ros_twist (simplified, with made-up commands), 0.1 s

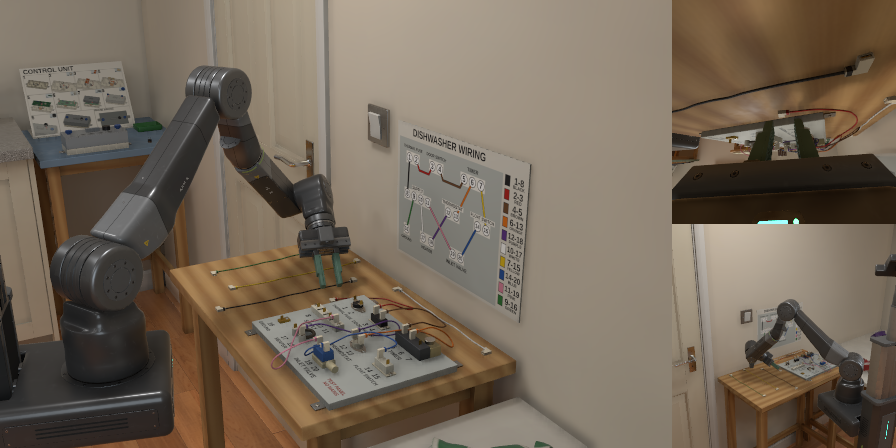R 519 212 36, 1 -73 -68, 100 1 0, 26. Base. Camera 215 -1306 723, 19 92 -34, 98 -21 -1

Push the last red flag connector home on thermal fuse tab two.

twist: {linear: {x: 0.004, y: -0.002, z: -0.008}, angular: {x: 0.00, y: 0.00, z: 0.00}}
gripper: {position: 0.026}
cmd_vel: {linear: {x: 0.000, y: 0.000}, angular: {z: 0.00}}
